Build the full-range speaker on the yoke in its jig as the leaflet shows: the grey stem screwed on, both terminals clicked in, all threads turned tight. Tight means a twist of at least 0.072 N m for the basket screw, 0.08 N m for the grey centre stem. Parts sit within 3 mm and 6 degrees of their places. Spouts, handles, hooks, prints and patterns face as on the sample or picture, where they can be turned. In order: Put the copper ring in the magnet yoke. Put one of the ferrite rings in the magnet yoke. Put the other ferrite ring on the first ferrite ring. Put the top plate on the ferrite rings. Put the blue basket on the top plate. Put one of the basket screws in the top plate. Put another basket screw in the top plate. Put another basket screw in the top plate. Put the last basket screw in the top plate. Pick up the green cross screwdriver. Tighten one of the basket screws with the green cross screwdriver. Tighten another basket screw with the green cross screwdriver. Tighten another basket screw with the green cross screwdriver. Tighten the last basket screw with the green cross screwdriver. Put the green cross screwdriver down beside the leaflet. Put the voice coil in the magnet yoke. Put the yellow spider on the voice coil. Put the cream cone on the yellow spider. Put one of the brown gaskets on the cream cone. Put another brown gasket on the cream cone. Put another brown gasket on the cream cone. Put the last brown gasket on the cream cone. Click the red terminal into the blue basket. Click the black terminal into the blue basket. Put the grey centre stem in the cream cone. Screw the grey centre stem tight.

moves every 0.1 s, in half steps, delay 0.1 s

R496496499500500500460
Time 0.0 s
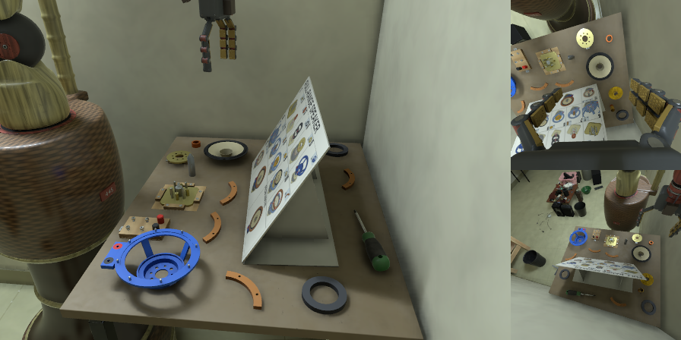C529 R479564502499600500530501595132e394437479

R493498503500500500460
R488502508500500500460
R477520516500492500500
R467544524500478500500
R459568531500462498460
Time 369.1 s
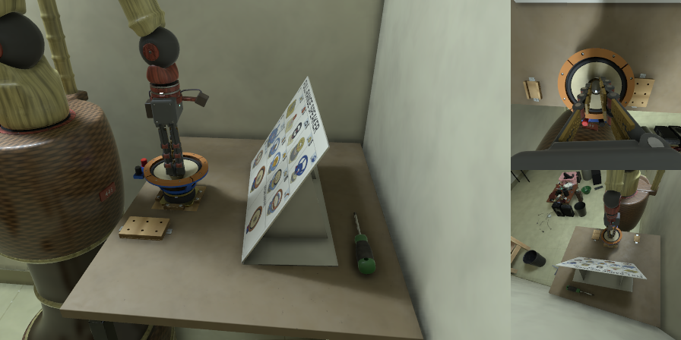C529 R454611452501600500501500400021e408448462

hold
R496496499500492500500
R496496499500450500500
R496496499498404500500
R496496499498376500500
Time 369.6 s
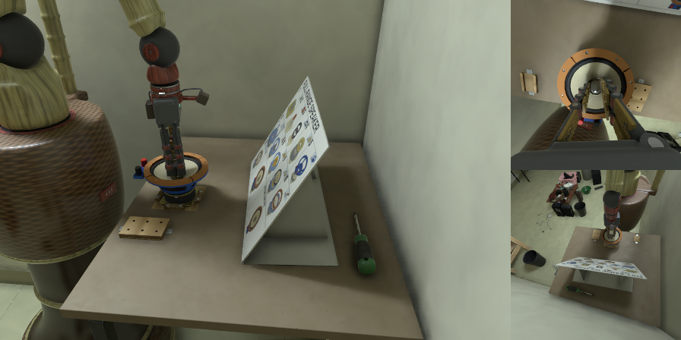C529 R454611452500600500533500405025e408448462

R498496500498372500500
R498496500500372500500
R498496498500372500500
R496496497500372500500
R496496497498372500500
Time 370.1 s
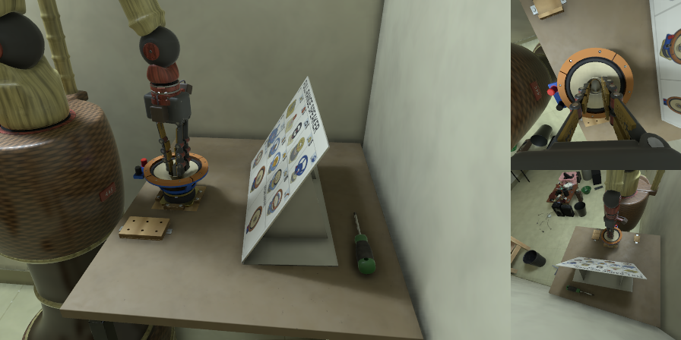C529 R454611452500600500599500488025e407448462

R496494499498372498500
R498494500498370498500
R498496498498370500500
R498498498498372500500
R498498498498372500500
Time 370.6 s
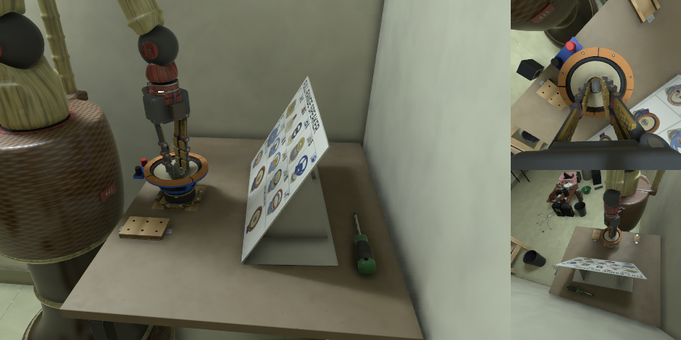C529 R454611452501600500553499585025e407448462

R498496498498372500500
R498496498498372500500
R498498500498372500500
R498498500498372500500
R498498500498372500500
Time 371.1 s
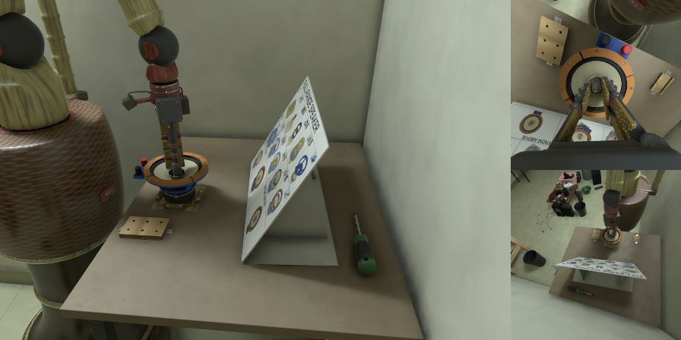C529 R454611452501600500447500585025e406449462

R498496498498372500500
R498496500498370500500
R498496500498370500500
R498498500498372500500
R498498500500372500500
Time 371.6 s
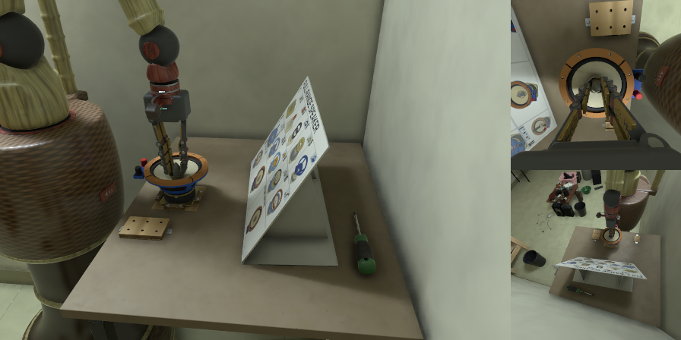C529 R454611452501600500401501488025e406449462

R498498500500380500484
R498496500500422500500
R496496499500468500500
hold
hold
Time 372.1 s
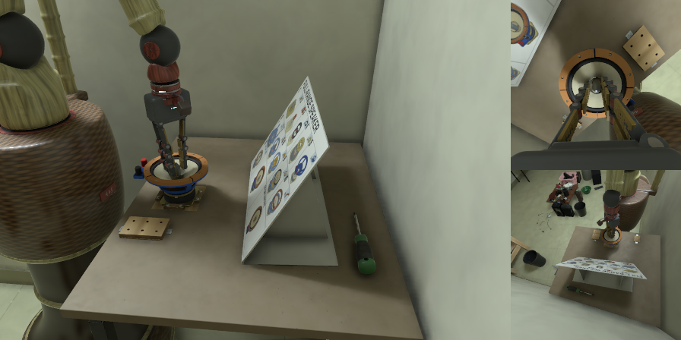C529 R454611452500600501423500436022e406449462

R498498498
hold
hold
hold
hold
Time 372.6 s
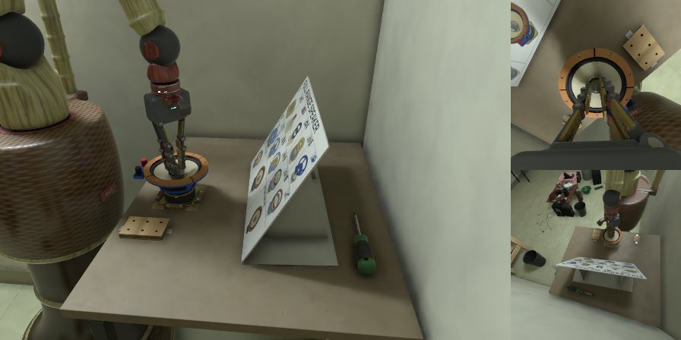C529 R454611452500600501423500437017e406449462

R498498498500508498500
R498498498500550498500
R498498498500596500500
R498498498500622500500
R498498498502628500500
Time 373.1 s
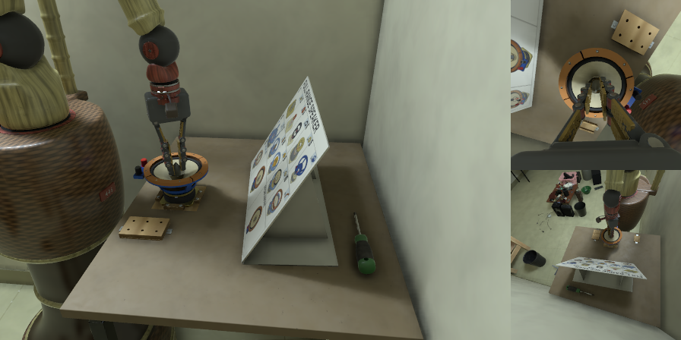C529 R454611452500600500401501486016e406449462

R498498498502630500500
R498498498502630500500
R498498498502628500500
R498498498502628500500
R498498498502628500500
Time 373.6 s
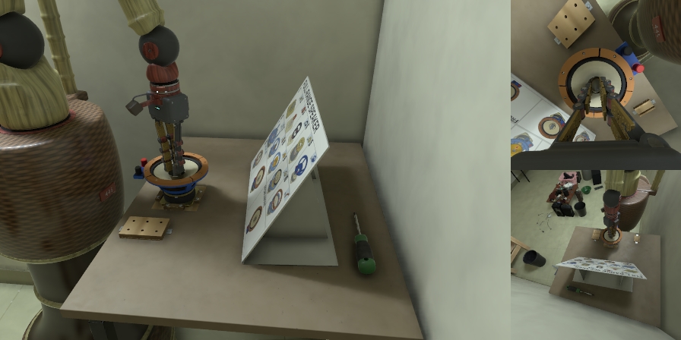C529 R454611452500600500444500583016e406449462

R498498498502628500500
R498498498502628500500
R498498498502628500500
R498498498502628500500
R498498498502630498500
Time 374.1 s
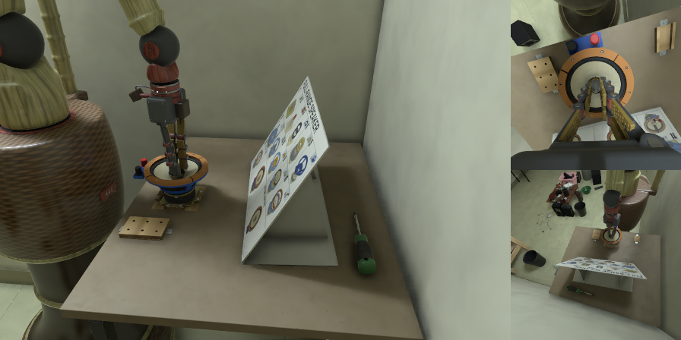C529 R454611452500600500551500586016e407449462

R498498498502630498500
R498498498500628500500
R498498498502628500500
R498498498502628500500
R498498498500630498500
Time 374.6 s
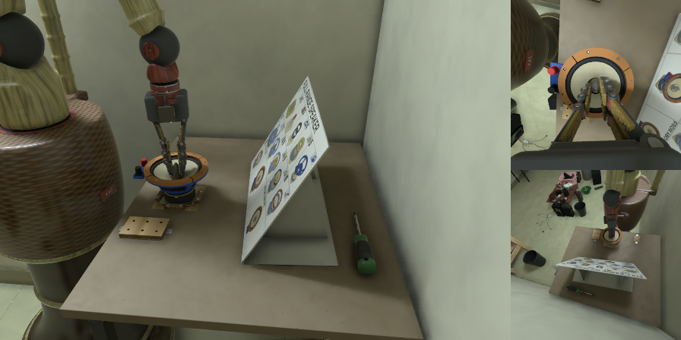C529 R454611452500600501600500492016e407448462

R498498498500630500500
R498498498500628500500
R498498498502628500500
R498498498502628500500
R498498498502620500500
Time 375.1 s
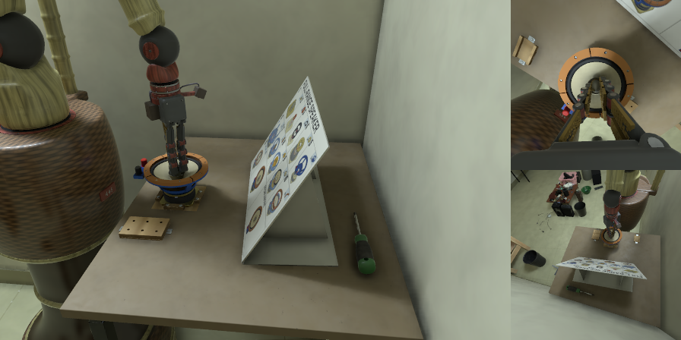C529 R454611452500600501535501406016e407448462

R498498498500580500500
hold
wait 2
R498498498500500500510
R498498498500492500508
R498498498500450500500
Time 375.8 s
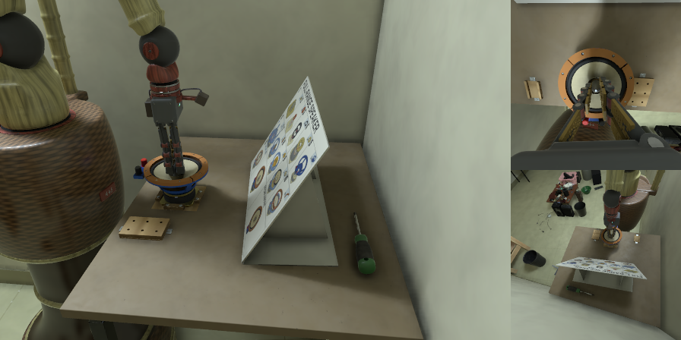C529 R454611452500600501501501400016e407448462

R498498498498402500500
R498498498498376500500
R498496500500372498500
R498496500500372500500
R496496499500370500500
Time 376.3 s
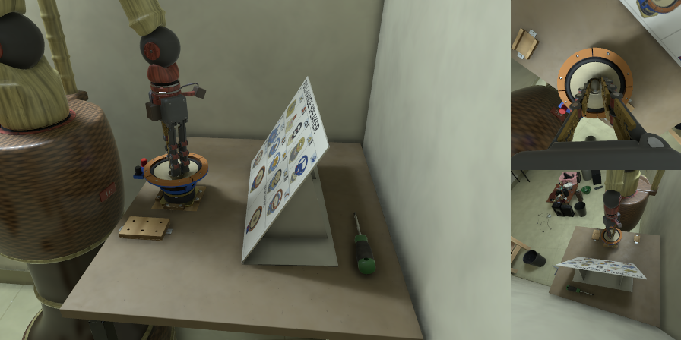C529 R454611452500600501578500437025e407448462

R496498499498370500500
R498498498500372500500
R498498498500372500500
R498496498500372500500
R496498499498372500500
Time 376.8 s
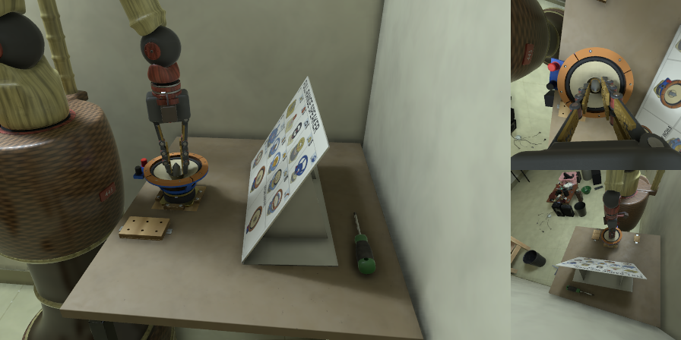C529 R454611452499600501590500543025e407449462

R496496499498372498500
R498498500500372500500
R498496498500372500500
R500498498500372500500
R498498500498372500500
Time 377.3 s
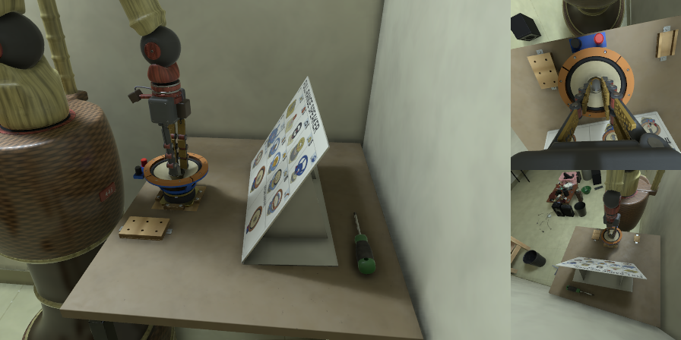C529 R454611452500600500500500600025e407449462

R496498499498370500500
R496496499500370500500
R498496500500372500500
R500496498500372498500
R498498500498372498500
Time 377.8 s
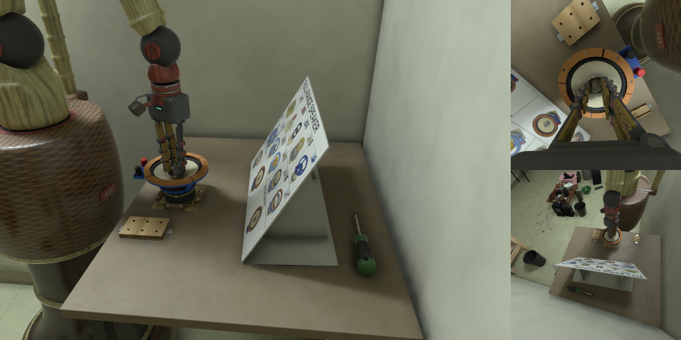C529 R454611452500600500410500543025e407449462

R496498499498372498500
R496498499498372500500
R498496498500372500500
R498496498500372500500
R498496500500380500484
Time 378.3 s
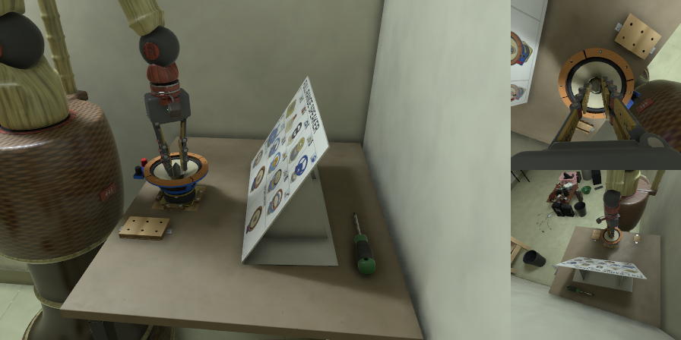C529 R454611452500600500422501438025e407449462

R498498500498420500500
hold
R496498499500494500500
hold
hold
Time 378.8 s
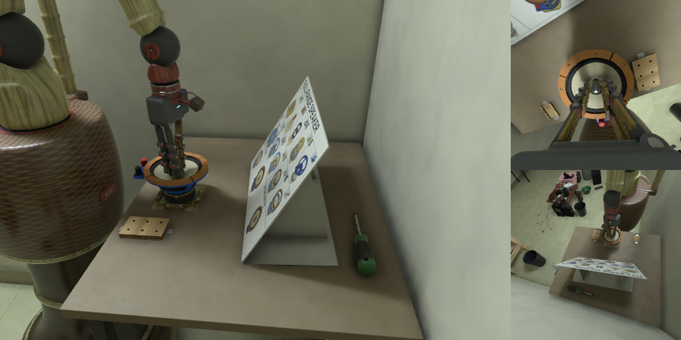C529 R454611452500600500458500409021e407449462

hold
hold
hold
hold
R498496498500508498500
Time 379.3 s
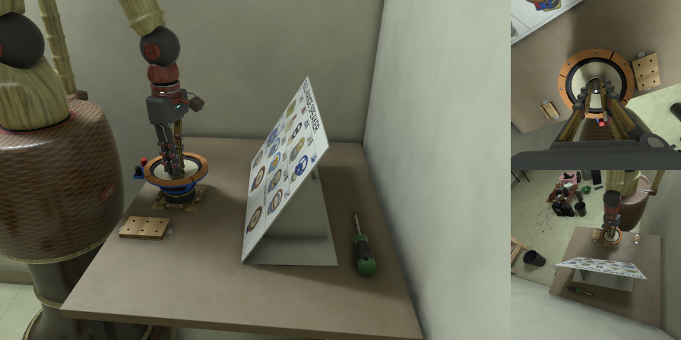C529 R454611452500600500458500409017e407449462

R498496498500550498500
R498496498500596500500
R498496498502622500500
R498496498502628500500
R498496498502628500500
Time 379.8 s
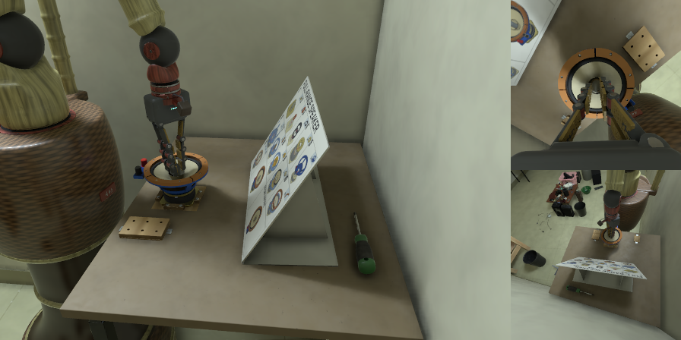C529 R454611452500600500411501454016e407449462

R498496498500628500500
R498496498500628500500
R498496498500630500500
R498496498502630500500
R498496498502628498500
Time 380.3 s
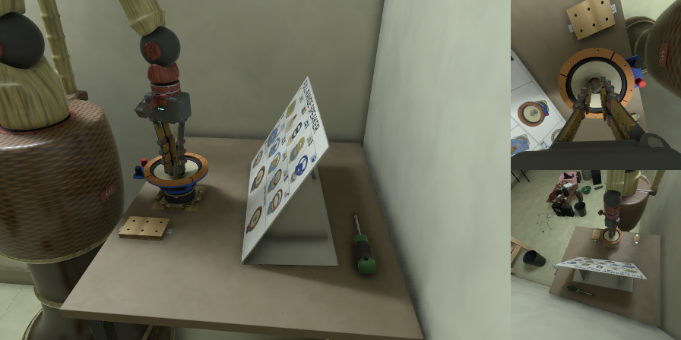C529 R454611452500600499420500560016e407449462

R498496498502628498500
R498496498500628500500
R498496498500630500500
R498496498502630500500
R498496498502628500500
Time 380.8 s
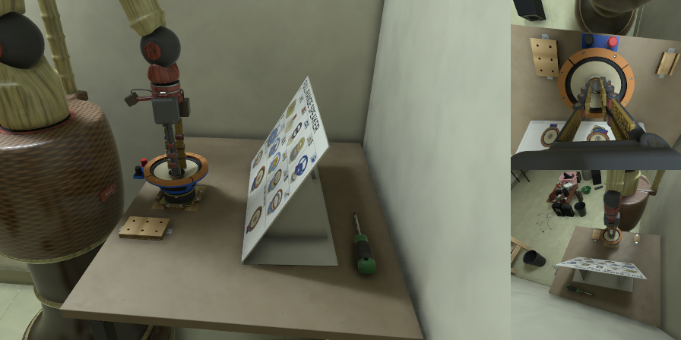C529 R454611452500600500520500598016e407449462

R498496498502628500500
R498496498500628500500
R498496498500630498500
R498496498500628498500
R500496498500628500500
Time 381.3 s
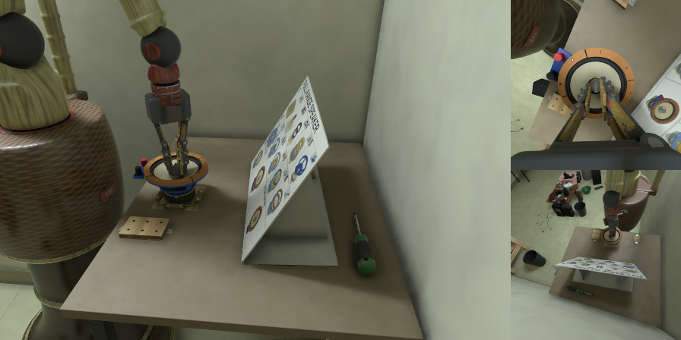C529 R454611452500600501597500525016e407449462

R500496498500628500500
R498496498500630500500
R498498498500630498500
R498498498500628500500
R498498498502628500500
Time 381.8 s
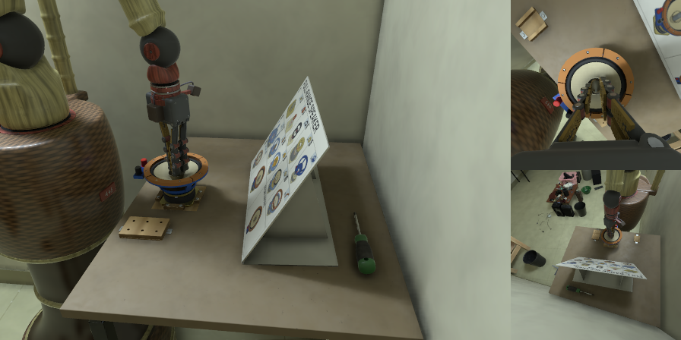C529 R454611452500600501564500423016e407449462

R498498498502620500500
R498496498500580500500
hold
hold
R498496498500500498500
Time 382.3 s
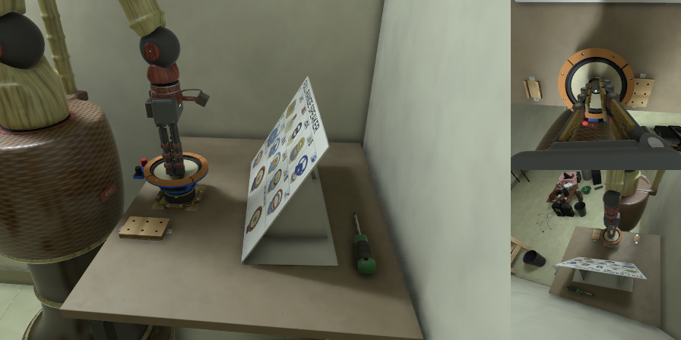C529 R454611452500600501501501400016e407449462

hold
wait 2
R498496498500500500510
R498496498500500500508
hold
hold
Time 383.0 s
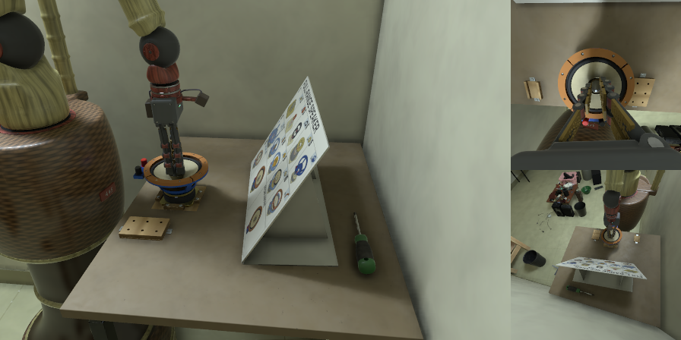C529 R454611452500600501500501400018e407449462

hold
hold
R498498500500472500500
R498498500498426500500
R498498500498390500500
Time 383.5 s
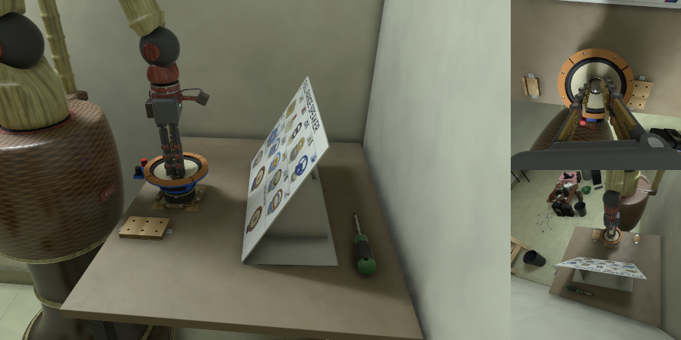C529 R454611452500600500522500403025e407449462

R496496499500376500500
R496496497500374500500
R496496497500374498500
R498498498500374498500
R498498500498374500500
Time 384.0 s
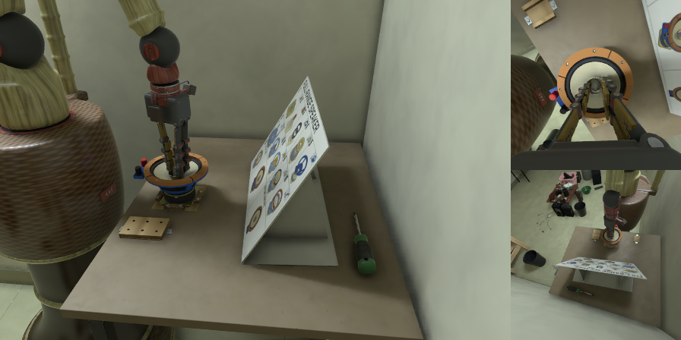C529 R454611452500600501597500475025e407449462

R498498500498374500500
R496496499498374500500
R496496497500376500500
R496498497500374500500
R498498498500374500500
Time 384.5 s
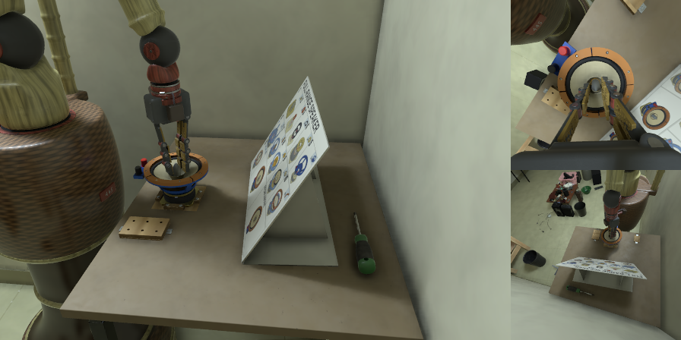C529 R454611452500600501566500575024e407449462

R498498500498374500500
R498496500498374500500
R498498500498374500500
R498498500500374500500
R498498500500374500500
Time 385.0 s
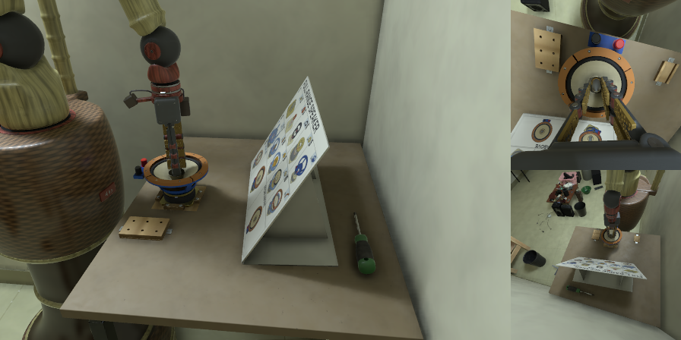C529 R454611452500600500463500593024e407449462

R498496498500376500500
R498496498498376498500
R498498500498400498476
R496498499500446500500
R498496500500484500500
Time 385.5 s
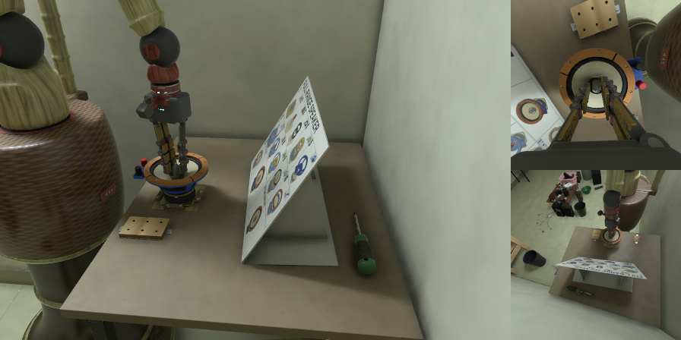C529 R454611452500600500405500530025e406449462

hold
hold
R496498499
hold
hold
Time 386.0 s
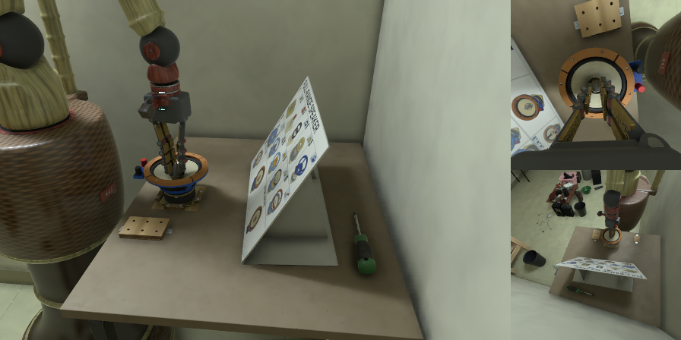C529 R454611452500600500404500530017e406449462

hold
hold
R498498498500526500500
R498498498500574500500
R498498498502610500500
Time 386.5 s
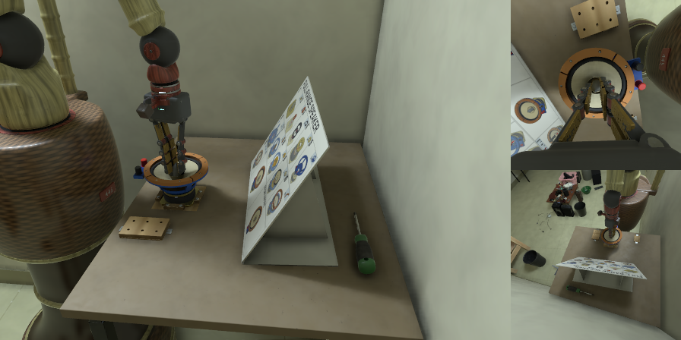C529 R454611452500600500413500549017e406449462

R498498498502624500500
R498498498502626500500
R498498498500626500500
R498498498500626500500
R498498498502628500500
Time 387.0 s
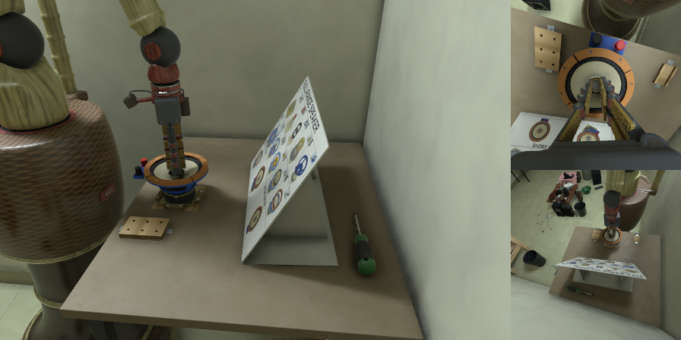C529 R454611452499600500503500600017e407449462

R498498498502628498500
R498498498500626498500
R498498498500626500500
R498498498502628500500
R498498498502628500500
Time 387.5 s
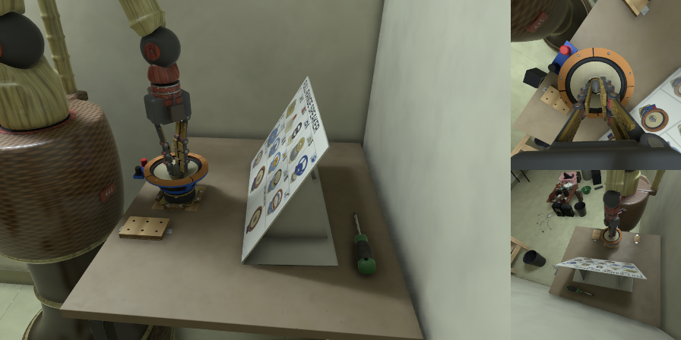C529 R454611452499600501591500542017e407449462

R498498498500628500500
R498496498500628500500
R498496498500626498500
R498496498500626498500
R498496498500628500500
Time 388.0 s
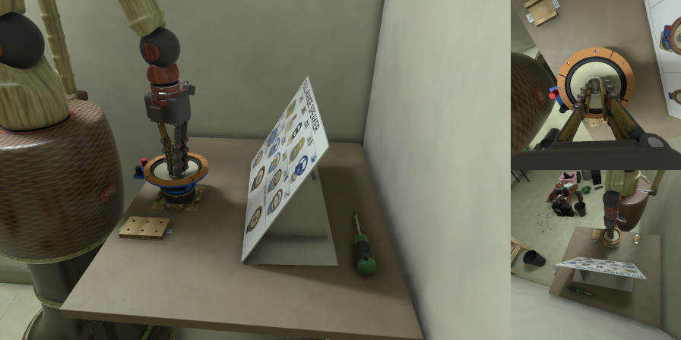C529 R454611452500600501579500439017e407449462

R498496498500628500500
R500498498500628500500
R498498498500600500500
R498496498500554500500
hold
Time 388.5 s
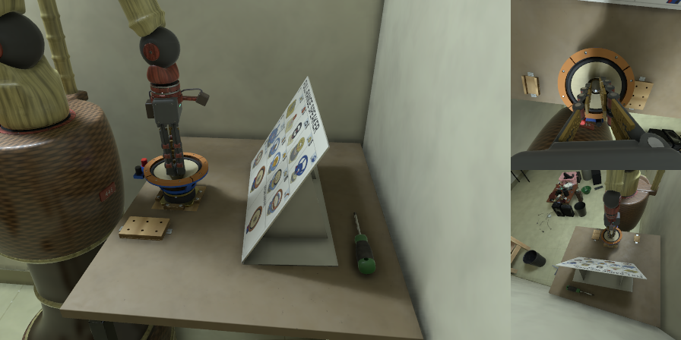C529 R454611452500600501502501400017e407449462

hold
R498496498500502498500
hold
hold
R498496498500500500512
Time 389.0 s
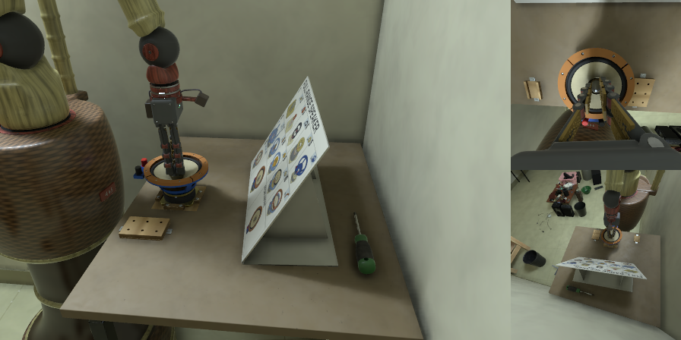C529 R454611452500600501501501400016e407449462

hold
hold
hold
hold
hold
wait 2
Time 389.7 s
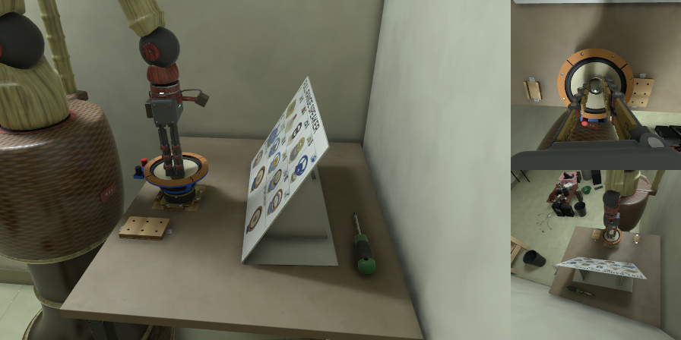C529 R454611452500600501501501400029e407449462

hold
hold
R498482498
R498462498500500500532
R498434500
R496414501
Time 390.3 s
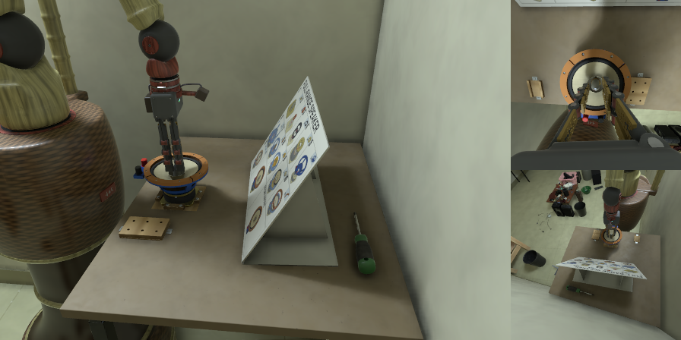C529 R454605452500600501500501400029e401446463

R498402500
R496406497
R498424498
R498448498
R498472500
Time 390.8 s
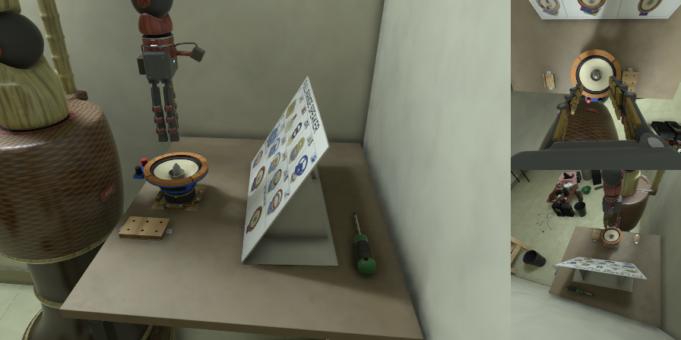C529 R454585452501600500500500400061e385438467

hold
hold
R498498498
hold
hold
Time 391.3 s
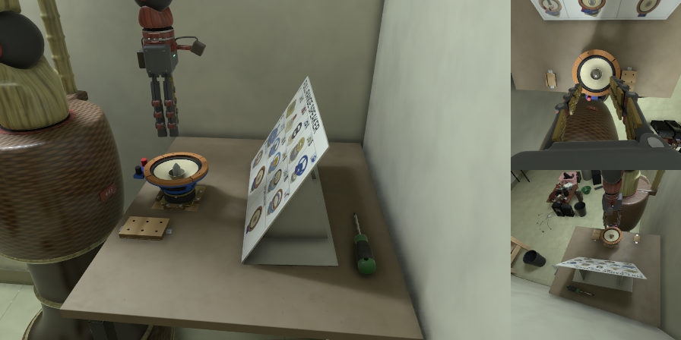C529 R454584452500600501501501400061e384438467

hold
hold
hold
hold
hold
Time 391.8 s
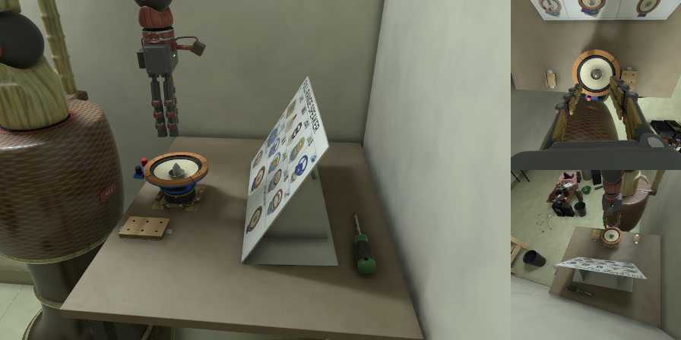C529 R454584452500600501501501400061e384438467

done
